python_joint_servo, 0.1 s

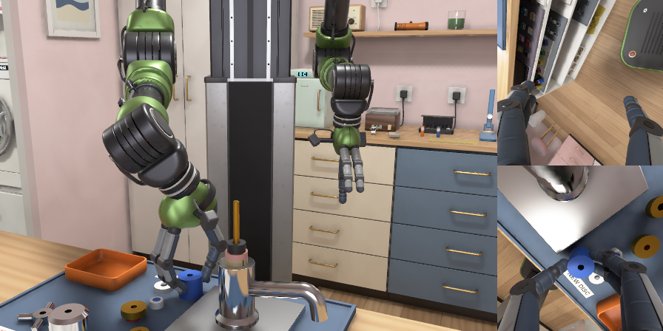R joints -10 30 50 36 -98 62, 579 -71 39, 0 0 -100, 60 -80 0, 29, tips 0 -24 145, 12 21 147, -12 23 147. L joints 0 -39 129 0 -104 0, 254 220 84, 44 0 -90, -90 0 -44, 126, tips 0 75 145, 12 -74 147, -12 -74 147. Torso joints 779. Base. Camera 1268 41 375, -97 -3 -22, -3 100 0
right.servo_j([-0.169, 0.517, 0.865, 0.620, -1.712, 1.081])
right.gripper.move(0.029)
right.move_thumb(0.000, -0.024, 0.145)
right.move_index(0.012, 0.021, 0.147)
right.move_middle(-0.012, 0.023, 0.147)
left.servo_j([-0.006, -0.675, 2.243, 0.003, -1.810, 0.006])
left.gripper.move(0.126)
left.move_thumb(0.000, 0.075, 0.145)
left.move_index(0.012, -0.074, 0.147)
left.move_middle(-0.012, -0.074, 0.147)
torso.move(0.779)
base.move(0.000, 0.000, 0.000)

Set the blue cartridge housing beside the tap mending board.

right.servo_j([-0.167, 0.510, 0.877, 0.628, -1.703, 1.105])
right.gripper.move(0.032)
right.move_thumb(0.000, -0.026, 0.145)
right.move_index(0.012, 0.023, 0.147)
right.move_middle(-0.012, 0.025, 0.147)
